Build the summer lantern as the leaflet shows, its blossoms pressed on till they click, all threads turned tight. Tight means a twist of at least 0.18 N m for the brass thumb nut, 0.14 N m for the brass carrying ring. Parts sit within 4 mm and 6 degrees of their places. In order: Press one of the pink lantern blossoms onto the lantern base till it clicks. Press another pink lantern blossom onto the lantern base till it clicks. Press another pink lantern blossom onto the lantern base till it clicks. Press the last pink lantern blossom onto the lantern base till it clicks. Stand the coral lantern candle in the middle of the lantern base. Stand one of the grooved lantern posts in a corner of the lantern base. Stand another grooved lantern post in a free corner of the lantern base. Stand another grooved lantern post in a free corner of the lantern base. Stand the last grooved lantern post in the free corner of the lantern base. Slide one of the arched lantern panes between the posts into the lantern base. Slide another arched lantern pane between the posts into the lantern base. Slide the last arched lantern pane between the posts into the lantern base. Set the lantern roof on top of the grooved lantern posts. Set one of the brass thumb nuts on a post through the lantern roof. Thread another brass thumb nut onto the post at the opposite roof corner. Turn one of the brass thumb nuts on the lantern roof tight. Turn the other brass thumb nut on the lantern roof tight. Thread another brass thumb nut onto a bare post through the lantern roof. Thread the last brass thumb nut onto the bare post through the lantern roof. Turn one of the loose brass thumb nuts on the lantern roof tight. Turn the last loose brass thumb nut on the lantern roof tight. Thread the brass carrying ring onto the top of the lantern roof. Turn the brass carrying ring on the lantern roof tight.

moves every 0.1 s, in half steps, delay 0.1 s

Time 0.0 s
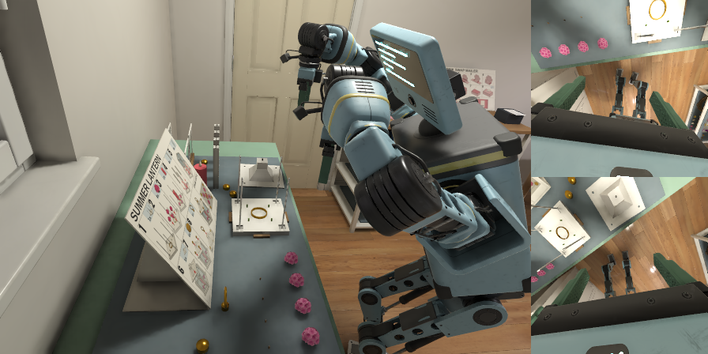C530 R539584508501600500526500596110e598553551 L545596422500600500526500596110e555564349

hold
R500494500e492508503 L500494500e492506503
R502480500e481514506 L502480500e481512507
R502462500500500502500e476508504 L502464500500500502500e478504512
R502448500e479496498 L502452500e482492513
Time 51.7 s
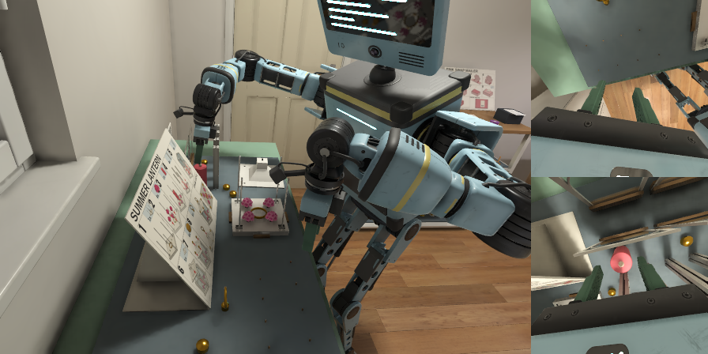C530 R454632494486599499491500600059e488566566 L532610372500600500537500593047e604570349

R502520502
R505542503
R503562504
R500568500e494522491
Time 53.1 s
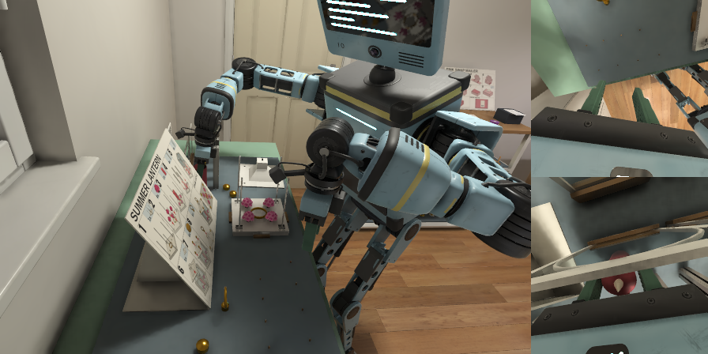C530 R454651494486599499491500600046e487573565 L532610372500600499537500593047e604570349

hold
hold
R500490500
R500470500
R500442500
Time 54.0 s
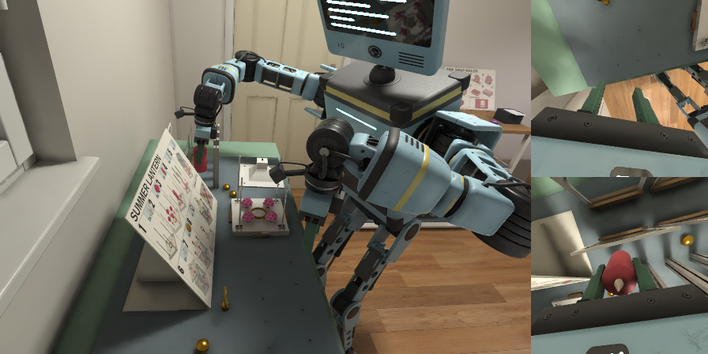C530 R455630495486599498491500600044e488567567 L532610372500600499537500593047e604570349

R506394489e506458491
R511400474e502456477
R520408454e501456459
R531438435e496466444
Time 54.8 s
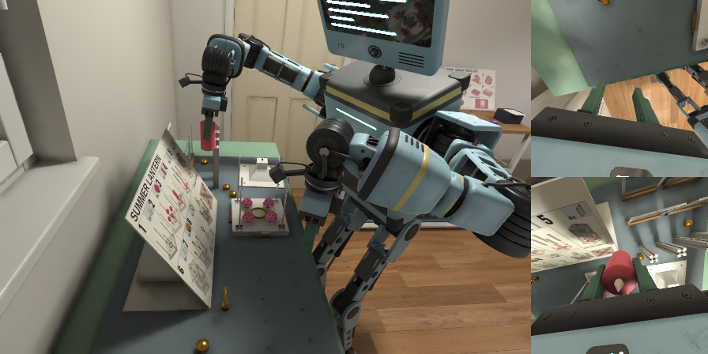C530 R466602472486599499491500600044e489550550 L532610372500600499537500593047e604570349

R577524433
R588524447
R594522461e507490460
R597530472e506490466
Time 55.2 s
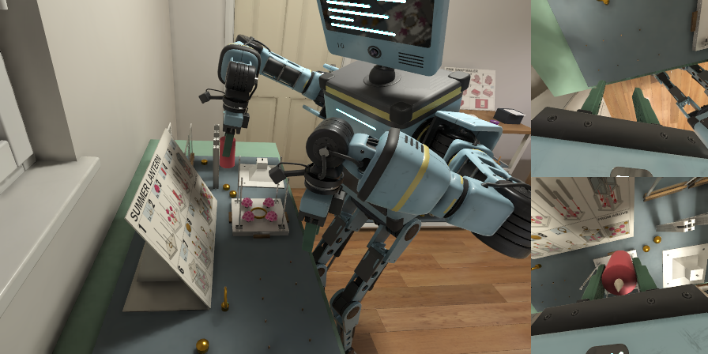C530 R483607459486599499491500600044e488550537 L532610372500600499537500593047e604570349

R594542481
R581558487
R563578491
R543592492
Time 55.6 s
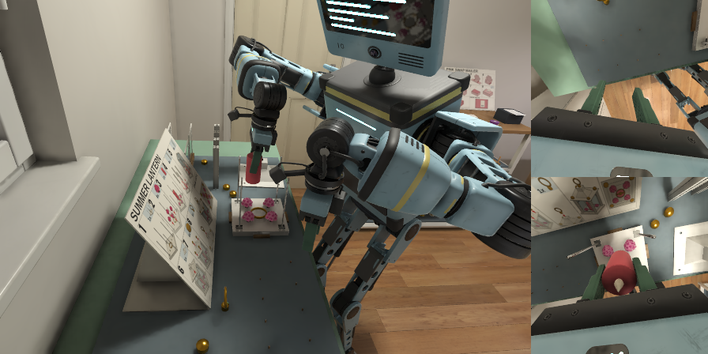C530 R502618455486599499491500600044e489550529 L532610372500600499537500593047e604570349

R525594493500500498500e493540471
R514582498
R504560501
R500538502
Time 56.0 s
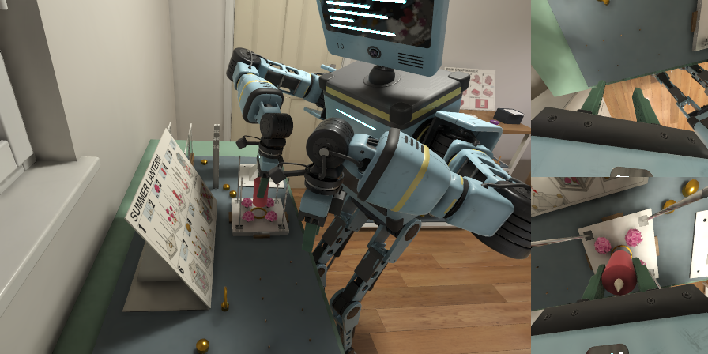C530 R508637454487599499491500600044e487558523 L532610372500600499537500593047e604570349

hold
hold
hold
R500500500
hold
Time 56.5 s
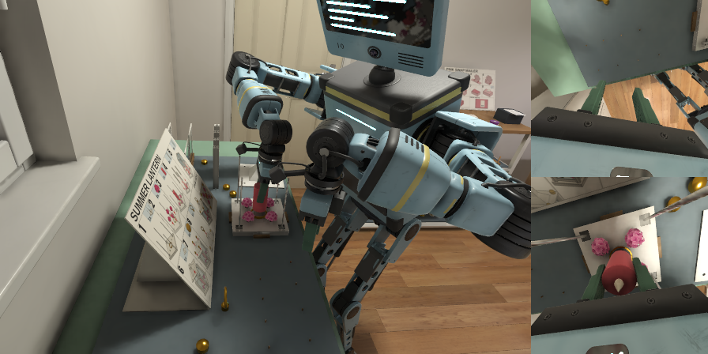C530 R508640454487599498491500600044e487561522 L532610372500600499537500593047e604570349

R498508500
R498514500502500498500
R500516500
R500516500
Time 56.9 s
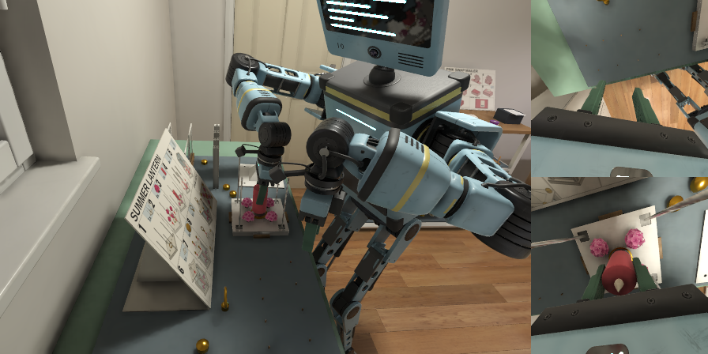C530 R507643454488599499491500600044e487562522 L532610372500600499537500593047e604571349

R500516500
R500514500
hold
R500502500
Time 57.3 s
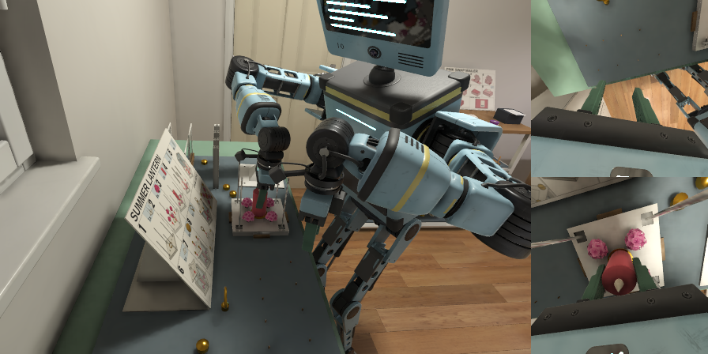C530 R507646454488599499491500600044e486564521 L532610372500600499537500593047e604571349

hold
hold
R500500500500500500512
hold
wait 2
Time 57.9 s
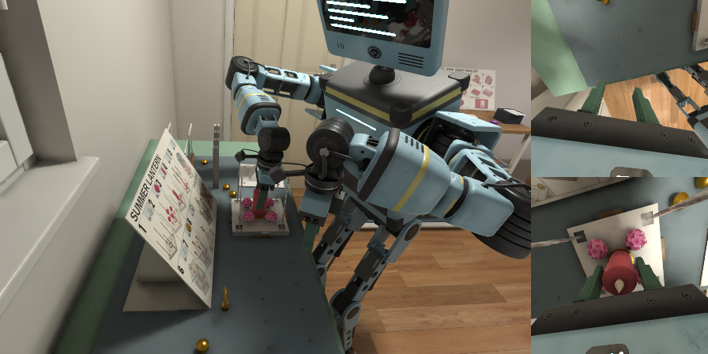C530 R507646454488599499491500600056e486565521 L532610372500600499537500593047e604570349

R500490500
R500472500
R500452500
R500434500
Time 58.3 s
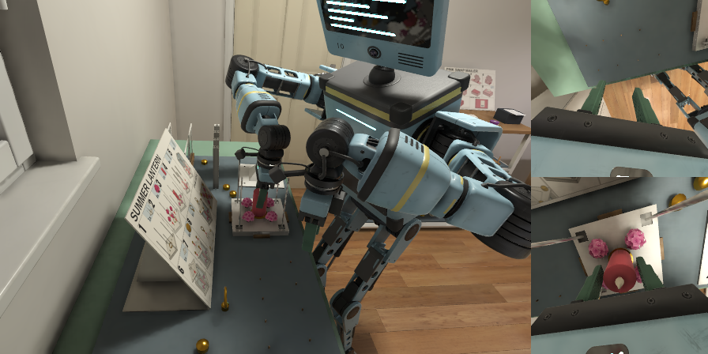C530 R507643454488599499491500600056e487563522 L532610372500600500537500593047e604571349

R500420502e507454519
R500414502e511450516
R495412505e510454523
R486410515500500498500e508460533
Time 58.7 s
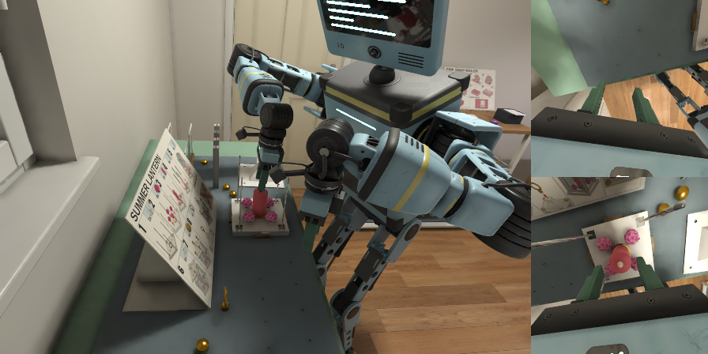C530 R507626454487599499491500600056e488554525 L532610372500600499537500593047e604570349

R474414527499500496500e505468548
R459430544501500496500e503478560 Le502496500
R447454556501500496500
R439480566501500494500
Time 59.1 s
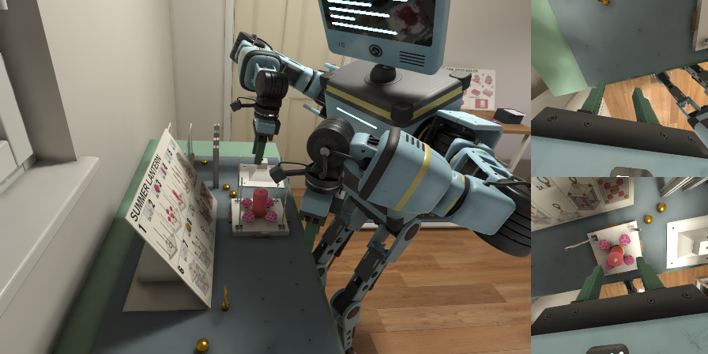C530 R502608460490599499490500600056e490547535 L532610372500600499537501593047e604569349

R435496569501498494500
R434518571
R435526569501500496500e500528569
R437528568501500494500e504526564
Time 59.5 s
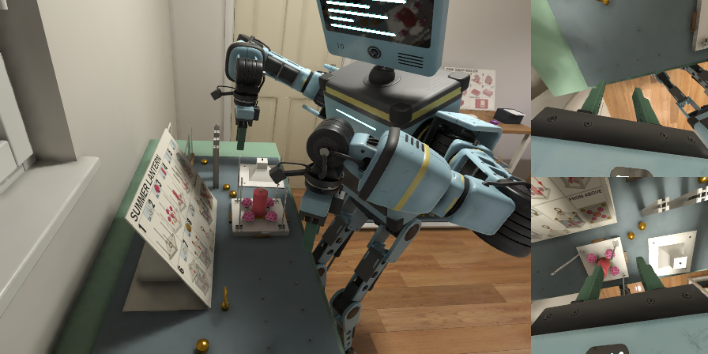C530 R488607475494600499490500599056e488552552 L532610372500600500537500593047e604570349

R437526566501500494500e506526558
R440528564501500496500e507524550
R451522554502500498500e507520537
R464516539502500498500
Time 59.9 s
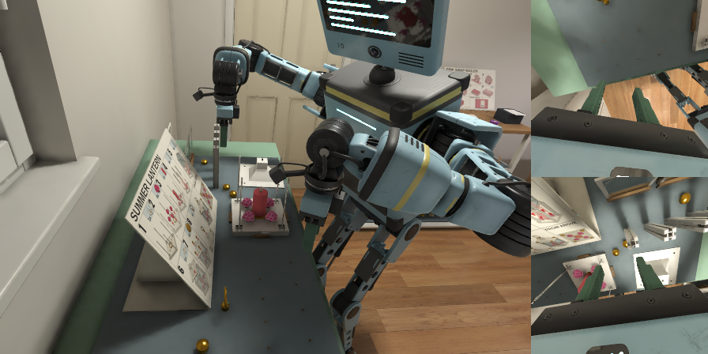C530 R474613489498600499490500599056e490557565 L532610372500600500537500593047e604570349

R478508522
hold
R498500500500500500500
hold
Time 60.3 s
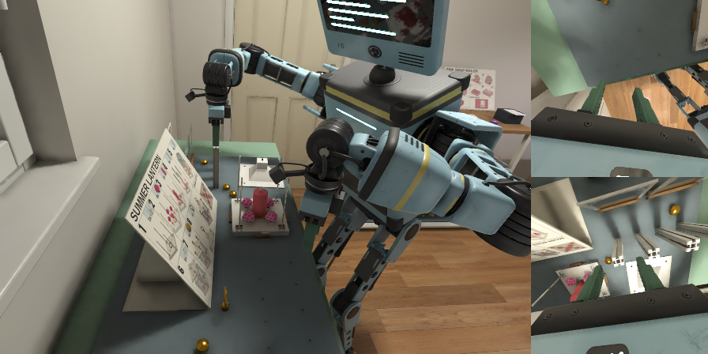C530 R469615495500600500490500599056e490560569 L532610372500600500537500593047e604570349

hold
R502514498500500500484
R501532496
R502550498
